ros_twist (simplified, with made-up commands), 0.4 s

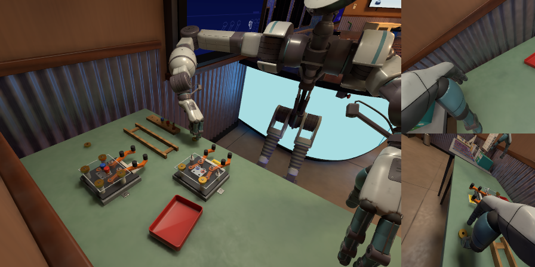R 488 -372 45, -1 0 -100, 50 87 0, 23, tips 21 28 153, 22 88 155, 9 54 93. L 811 219 241, 1 0 -100, -100 0 -1, 119, tips 21 14 152, 30 -130 154, 6 -130 154. Base. Camera 1167 80 600, -70 -43 -56, -55 84 4

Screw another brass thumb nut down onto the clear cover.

right_twist: {linear: {x: 0.000, y: 0.002, z: -0.053}, angular: {x: 0.00, y: 0.00, z: 0.00}}
right_gripper: {position: 0.023}
right_thumb: {thumb_x: 0.000, thumb_y: 0.000, thumb_z: 0.000}
right_index: {index_x: 0.000, index_y: 0.000, index_z: 0.000}
right_middle: {middle_x: 0.000, middle_y: 0.000, middle_z: 0.000}
left_twist: {linear: {x: 0.000, y: 0.000, z: 0.000}, angular: {x: 0.00, y: 0.00, z: 0.00}}
left_gripper: {position: 0.119}
left_thumb: {thumb_x: 0.000, thumb_y: 0.000, thumb_z: 0.000}
left_index: {index_x: 0.000, index_y: 0.000, index_z: 0.000}
left_middle: {middle_x: 0.000, middle_y: 0.000, middle_z: 0.000}
cmd_vel: {linear: {x: 0.000, y: 0.000}, angular: {z: 0.000}}
